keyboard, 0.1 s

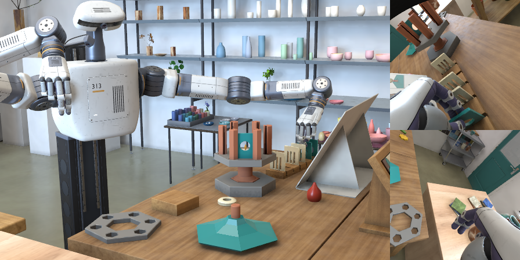R -356 228 1401, 0 100 0, 29 0 -96, 67, tips 15 6 124, 24 88 125, 7 88 126, -10 41 66, -21 39 59. L 399 464 1924, 1 100 1, 64 -1 76, 5, tips 15 -35 124, 24 -54 126, 6 -54 125, -10 -40 66, -22 -39 59. Base. Camera 547, 0 21 98, 100 2 0

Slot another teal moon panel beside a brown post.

L> x5 thumb 0 -4 -1 index 0 1 0 middle 0 2 0 ring 0 0 -3 little 1 0 -3
